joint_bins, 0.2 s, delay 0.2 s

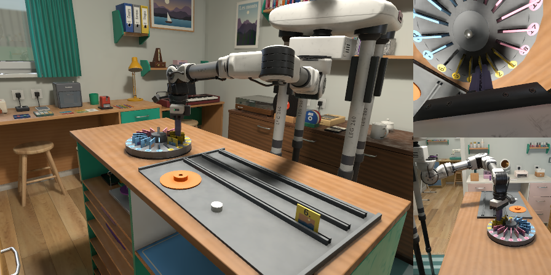R joints -9 103 96 103 79 81 -43, 613 -339 55, 0 -1 -100, -77 -64 0, 2. Torso joints 626. Base. Camera 1288 346 336, -74 -60 -29, -63 77 2

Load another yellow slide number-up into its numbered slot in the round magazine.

128 128 128 128 128 128 128 32 128 128 128 128
